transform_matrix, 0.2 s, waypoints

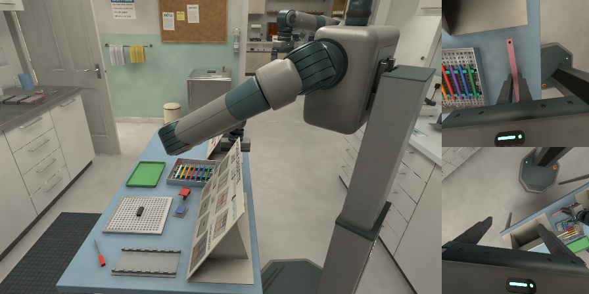R 441 -281 405, 0 0 -100, 0 100 0, 128. L 416 86 27, 0 0 -100, -76 -65 0, 14. Base. Camera -211 884 682, 59 -66 -46, -74 -67 1
right matrix: -1.000 0.000 -0.002 0.441 0.000 1.000 0.002 -0.281 0.002 0.002 -1.000 0.405; gripper: 0.128
left matrix: 0.654 -0.757 0.001 0.416 -0.757 -0.654 -0.003 0.086 0.003 0.001 -1.000 0.027; gripper: 0.014
base: 0.000 0.000 0.000

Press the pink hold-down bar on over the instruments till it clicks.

right matrix: -1.000 0.000 -0.001 0.441 0.000 1.000 0.001 -0.282 0.001 0.001 -1.000 0.406
left matrix: 0.778 -0.629 0.002 0.417 -0.629 -0.778 -0.003 0.100 0.003 0.001 -1.000 0.087; gripper: 0.000
base: 0.000 0.000 -0.001
